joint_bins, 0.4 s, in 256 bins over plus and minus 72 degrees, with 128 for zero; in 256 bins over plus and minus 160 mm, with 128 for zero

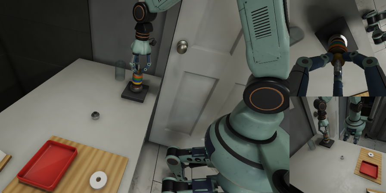R joints 22 17 103 5 50 -147, 426 -176 152, 0 0 -100, -52 85 0, 21, tips 0 -18 147, 17 9 146, -16 9 146. Torso joints 159. Base. Camera 282 487 521, 11 -78 -62, -96 -23 13

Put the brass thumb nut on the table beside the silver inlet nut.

128 128 128 129 128 97 11 128 128 128 128 129 128 128 128 128 128 128 128 128
